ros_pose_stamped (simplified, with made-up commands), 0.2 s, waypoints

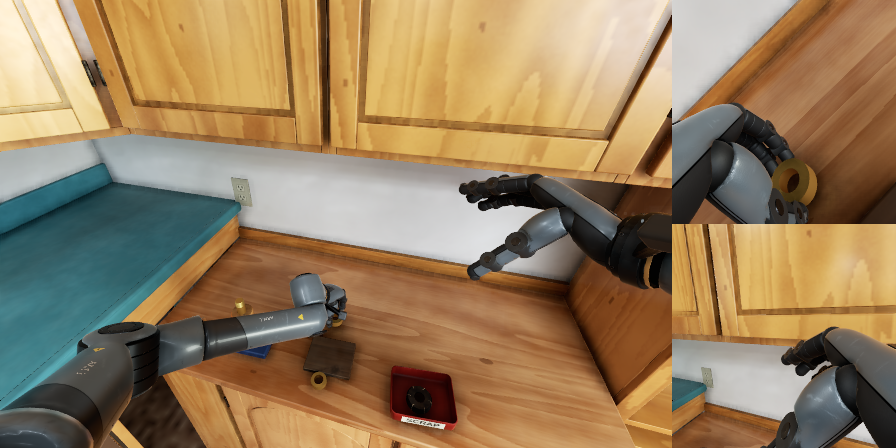R 479 -46 514, 19 75 -64, 92 9 38, 96, tips 17 -13 122, 29 106 123, 6 107 125, -18 107 121. L 660 206 33, 0 0 -100, -99 13 0, 36, tips 16 -18 124, 26 -74 125, 6 -69 125, -13 -42 58. Base. Camera 135 28 722, 79 26 -56, 31 -95 0
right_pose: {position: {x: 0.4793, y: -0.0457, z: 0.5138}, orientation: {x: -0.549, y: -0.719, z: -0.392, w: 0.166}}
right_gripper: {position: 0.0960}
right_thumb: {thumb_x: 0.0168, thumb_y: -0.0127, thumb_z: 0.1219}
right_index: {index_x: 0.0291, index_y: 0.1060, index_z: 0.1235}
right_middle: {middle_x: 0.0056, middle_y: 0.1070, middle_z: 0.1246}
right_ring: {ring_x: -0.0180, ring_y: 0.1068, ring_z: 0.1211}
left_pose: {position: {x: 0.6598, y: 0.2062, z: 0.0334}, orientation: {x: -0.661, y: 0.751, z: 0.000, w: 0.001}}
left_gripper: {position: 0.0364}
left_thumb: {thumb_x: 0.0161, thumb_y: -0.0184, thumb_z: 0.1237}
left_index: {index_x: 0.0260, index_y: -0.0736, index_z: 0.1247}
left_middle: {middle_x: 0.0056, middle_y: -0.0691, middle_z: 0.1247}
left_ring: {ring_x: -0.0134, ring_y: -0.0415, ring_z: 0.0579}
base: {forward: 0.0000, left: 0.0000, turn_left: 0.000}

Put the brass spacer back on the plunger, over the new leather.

right_pose: {position: {x: 0.4785, y: -0.0456, z: 0.5140}, orientation: {x: -0.549, y: -0.719, z: -0.392, w: 0.166}}
left_pose: {position: {x: 0.6521, y: 0.2205, z: 0.0722}, orientation: {x: -0.661, y: 0.750, z: -0.001, w: 0.001}}
left_gripper: {position: 0.0218}
left_thumb: {thumb_x: 0.0172, thumb_y: -0.0282, thumb_z: 0.1225}
left_index: {index_x: 0.0260, index_y: -0.0692, index_z: 0.1245}
left_middle: {middle_x: 0.0056, middle_y: -0.0649, middle_z: 0.1235}
left_ring: {ring_x: -0.0134, ring_y: -0.0424, ring_z: 0.0562}
